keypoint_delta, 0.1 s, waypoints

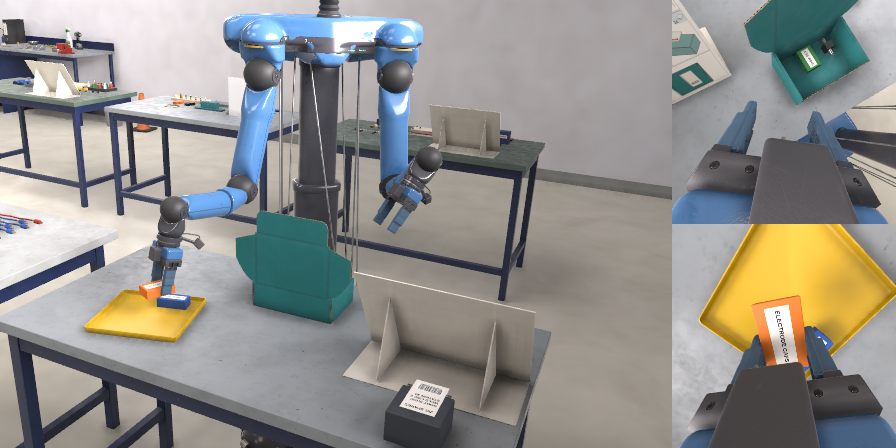R -460 800 1641, -18 97 -15, -65 0 76, 52. L 167 631 1752, -53 80 -28, -45 1 89, 70. Base. Camera 894, 1 34 94, 100 -4 0

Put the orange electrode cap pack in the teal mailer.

R546477605448495512495493503 L501500501499499499499499499 B500500500
